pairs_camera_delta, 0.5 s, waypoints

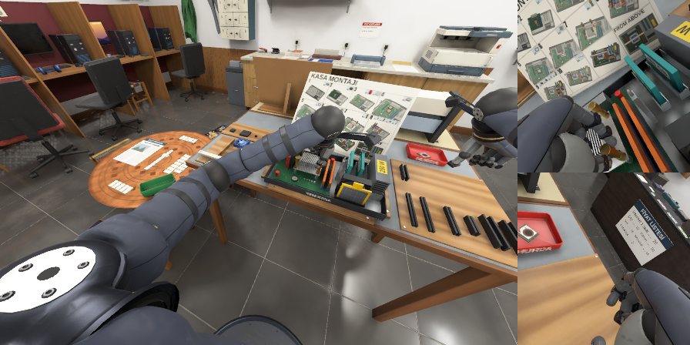R 613 -17 520, -1 73 68, 99 -9 11, 25, tips 17 19 106, 16 75 108, 6 44 74, -10 40 66, -21 39 60. L 210 -30 581, 0 72 69, -42 63 -65, 0, tips 7 -37 125, 24 -56 126, 7 -45 69, -10 -41 62, -21 -41 56. Base. Camera 1262, 0 -73 -68

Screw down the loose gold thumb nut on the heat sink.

R: position x=+0 y=+0 z=+0 rotation rx=+0.0 ry=-0.1 rz=-0.1 grip=+1 thumb thumb_x=+0 thumb_y=+0 thumb_z=+0 index index_x=+0 index_y=+1 index_z=+0 middle middle_x=+0 middle_y=+0 middle_z=+0 ring ring_x=+0 ring_y=+0 ring_z=-1 little little_x=+0 little_y=+0 little_z=+0 | L: position x=+0 y=+0 z=+1 grip=+9 thumb thumb_x=+5 thumb_y=+8 thumb_z=+0 index index_x=-4 index_y=-9 index_z=+0 middle middle_x=+0 middle_y=+0 middle_z=-1 ring ring_x=+0 ring_y=+0 ring_z=+0 little little_x=+0 little_y=+0 little_z=-1 | base forward=+0 left=+0 turn_left=+0.0
